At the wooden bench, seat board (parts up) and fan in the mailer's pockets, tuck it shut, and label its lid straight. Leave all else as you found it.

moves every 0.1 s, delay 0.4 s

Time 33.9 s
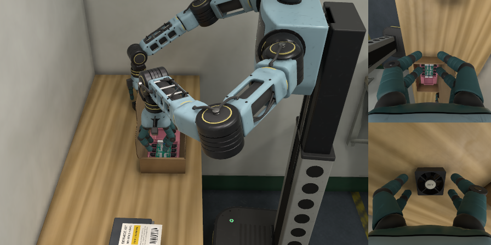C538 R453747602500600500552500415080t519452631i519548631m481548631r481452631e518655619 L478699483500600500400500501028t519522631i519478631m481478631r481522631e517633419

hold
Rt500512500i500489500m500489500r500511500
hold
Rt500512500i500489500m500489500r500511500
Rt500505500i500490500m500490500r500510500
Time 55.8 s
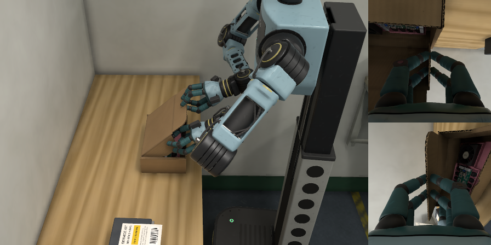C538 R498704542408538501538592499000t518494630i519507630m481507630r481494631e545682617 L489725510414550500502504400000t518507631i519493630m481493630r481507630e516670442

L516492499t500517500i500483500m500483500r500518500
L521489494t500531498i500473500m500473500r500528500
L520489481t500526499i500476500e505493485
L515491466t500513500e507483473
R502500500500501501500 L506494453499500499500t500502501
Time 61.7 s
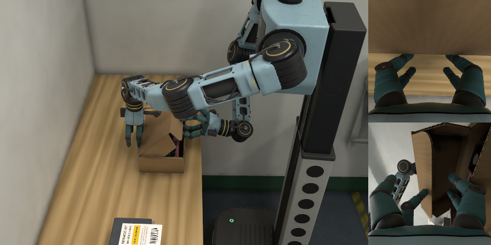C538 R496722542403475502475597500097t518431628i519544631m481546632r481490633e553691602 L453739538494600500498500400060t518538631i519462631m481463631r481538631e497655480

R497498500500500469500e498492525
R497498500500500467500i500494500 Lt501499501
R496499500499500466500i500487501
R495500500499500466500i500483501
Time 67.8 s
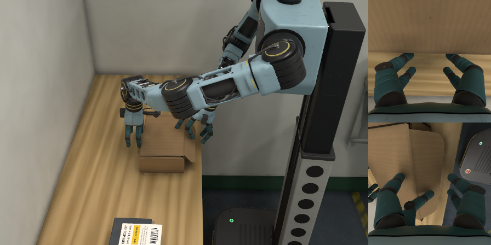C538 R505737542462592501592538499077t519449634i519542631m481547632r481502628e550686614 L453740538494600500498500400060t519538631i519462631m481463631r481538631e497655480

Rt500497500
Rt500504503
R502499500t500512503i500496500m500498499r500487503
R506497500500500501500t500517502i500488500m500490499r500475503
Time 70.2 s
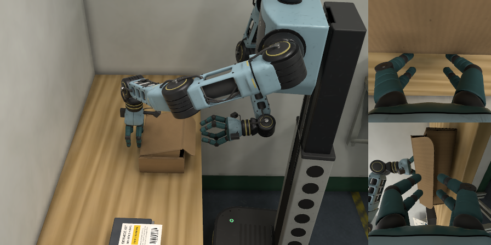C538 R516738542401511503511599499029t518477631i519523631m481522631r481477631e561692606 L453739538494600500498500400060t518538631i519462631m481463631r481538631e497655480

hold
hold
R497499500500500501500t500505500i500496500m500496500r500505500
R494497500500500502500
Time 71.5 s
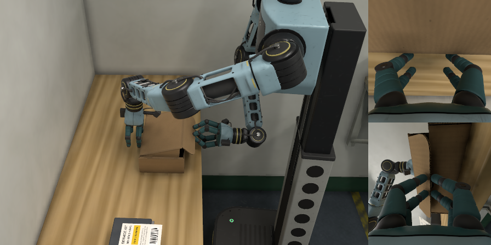C538 R508739542400492503492600499007t518488629i519511629m481511629r481490629e559693598 L453740538494600500498500400060t518538631i519462631m481463631r481538631e497655480

hold
Rt500505500i500495500m500495500r500506500
hold
Rt500505500i500495500m500495500r500506500
Rt500501500i500495500m500495500r500506500
Rt500499500i500495500m500495500r500506500
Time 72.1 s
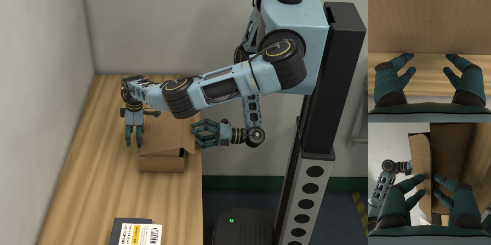C538 R507738542400492503492600499017t518483631i519517631m481517631r481482631e559693598 L453739538494600500498500400060t518538631i519462631m481463631r481538631e497655480

R501499500i500495500m500499500r500501499
R500496500500500501500t500512495i500484492m500483492r500518491
R499491500500500502500t500523488i500469479m500469479r500533478
R498483500500500504500t500529482i500461467m500460467r500543466
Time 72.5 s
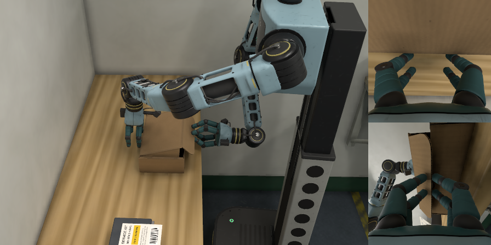C538 R507738542400492503491600499008t518488631i519511631m481512631r481488632e559693598 L453739538494600500498500400060t518538631i519462631m481463631r481538631e497655480

R497478500500500505500t500526484m500462468r500540468
R495474500501500506500t500524485i500463469m500463469r500538469
R493472500501500505500m500463470 Lt501500499
R492471500501500504500i500464470e495496513
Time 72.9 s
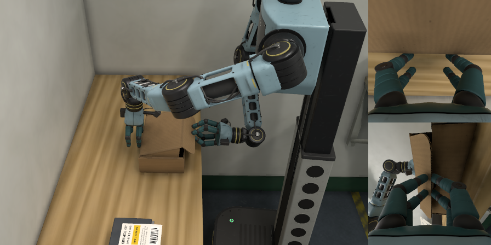C538 R507737542400491502491600499000t518491629i519507630m481508630r481491630e559693598 L453739538494600500498500400060t518538631i519462631m481463631r481538631e497655480

R490471500500500503500e496496514
R489475500500500503500
R486480500500500504500i500465472m500465472
R483491500500500506500
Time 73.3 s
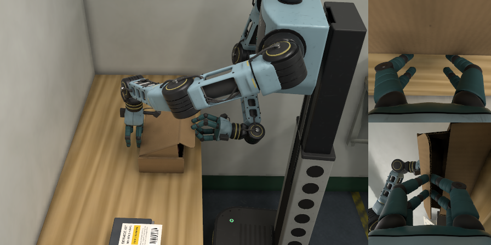C538 R506729542401485502485599500000t518493629i519505629m481506629r481492630e557692601 L453739538494600500498500400060t518538631i519462631m481463631r481538631e497655480

R481502500500500506500
R482509500500500505500
R485511500
R489508500 Lt501499501
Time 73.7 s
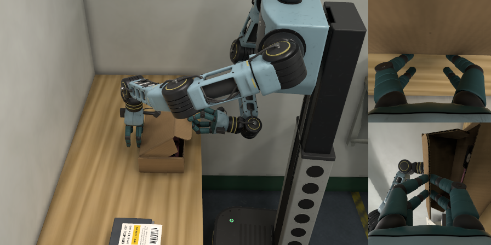C538 R503721542402482502482598500000t518492629i519505629m481505629r481492630e555691605 L453740538494600500498500400060t519538631i519462631m481463631r481538631e497655480

hold
Ri500463469m500463469
hold
hold
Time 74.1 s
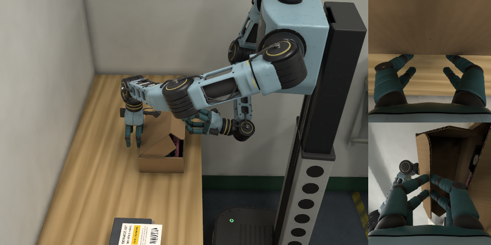C538 R498722542403475502475597500000t518492629i519506629m481506629r481492630e553691602 L453739538494600500498500400060t519538631i519462631m481463631r481538631e497655480

Rt500495499i500497496m500495495r500502499
Rt500478503i500512502m500511501r500501500 Li500501500
Rt500468506i500516504m500514503r500501500 Lt500500499
Rt500468504i500518504m500517504r500504499
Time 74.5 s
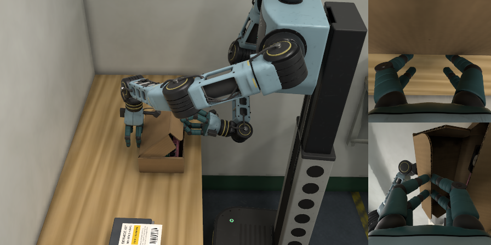C538 R496723542404474502474596500000t518493628i519506630m481507630r481492630e553691601 L453739538494600500498500400060t519538632i519462631m481463631r481538631e497655480

Rt500467499i500517503m500517503r500504500
Rt500476497i500514500m500514500r500505499
Rt500486498i500512499m500512499r500505499
Rt500496500i500511499m500511499
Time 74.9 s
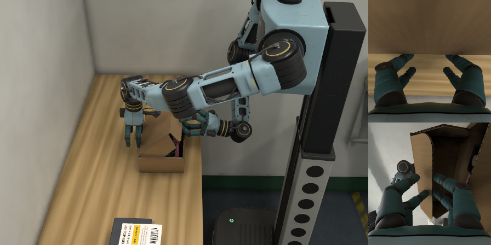C538 R496723542403475502475597500033t518468633i519517632m481517631r481492630e553691602 L453740538494600500498500400060t519538631i519462631m481463631r481538631e497655480

Ri500512498m500512498r500504498
Ri500512498m500511498r500503498
Rt500501500i500510498r500502498 Lt500500501
Ri500513497r500500498
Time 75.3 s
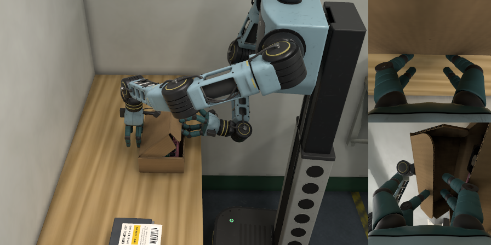C538 R496723542403476502476597500077t518440631i519534633m481533633r481493630e553691602 L453740538494600500498500400060t519538631i519462631m481463631r481538631e497655480

Ri500514498r500499499
Ri500515497r500498499
Ri500517497r500498501
Ri500518497r500499502
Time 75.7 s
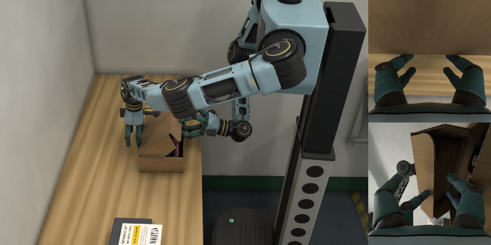C538 R496723542403476502476597500083t518441632i519540632m481544631r481494629e553691602 L453739538494600500498500400060t518538631i519462631m481463631r481538631e497655480

Ri500518497r500502502
R501502500500500497500 Lt501499499
R500501500500500492500
R500500500499501485500
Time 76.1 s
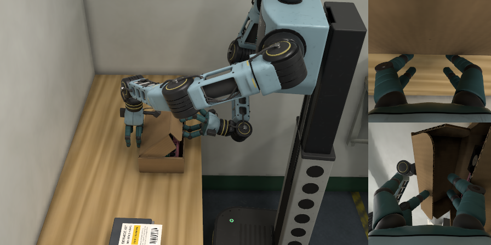C538 R496723542403476502476597500085t518441632i519542631m481545631r481492628e553690602 L453739538494600500498500400060t518538632i519462631m481463631r481538631e497655480

R500499500499501477500
R499497500499500471500
R498496500499500468500i500498500r500500499e498491526
R497495500499500467500i500493500r500501498e496491522
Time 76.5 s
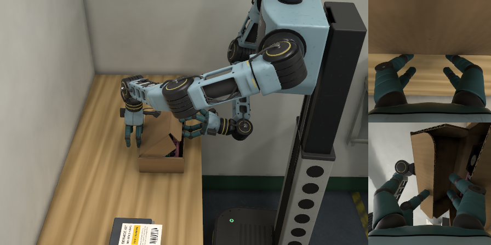C538 R496723542402479502479598501087t518441632i519545632m481545631r481492630e553690603 L453739538494600500498500400060t519538631i519462631m481463631r481538631e497655480

R496494500499500467500i500489501r500502497e494491518
R496495500500499467500i500496500 Lt500500501
R497496499500499468500r500502499
R499497499500499477500i500502500r500501501
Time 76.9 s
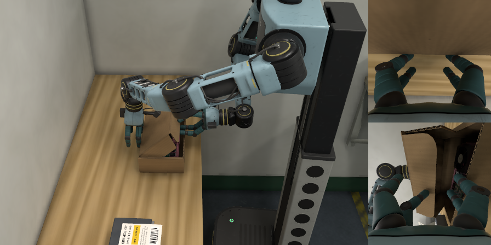C538 R495723542401513503513599499094t518441632i519552630m481546631r481492630e554689611 L453739538494600500498500400060t519538631i519462631m481463631r481538631e497655480

Rr500500502
R500499500500500495500r500500502
R500500500i500501500r500499503
Rr500497503 Lt500500499
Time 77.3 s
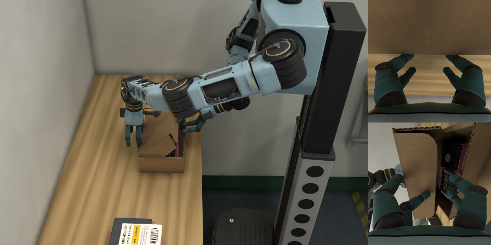C538 R494722543412547502547588499088t518441632i519545631m481546631r481495627e552686616 L453739538494600500498500400060t519538632i519462631m481463631r481538631e497655480

Rr500493504
R501500500500500500500r500490504 L501499500
Rr500487504
Rr500485504
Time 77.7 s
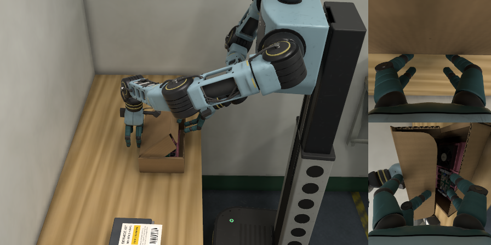C538 R494722542416553502553584499089t518441632i519546631m481546631r481496628e552685617 L453739538494600500498500400060t519538632i519462631m481463631r481538631e497655480

Rr500486503 Lt500499500i500500499
Rt500502501r500488502
Rt500503501r500492501 Li500499500
R499499500500501503500t500504501r500496500
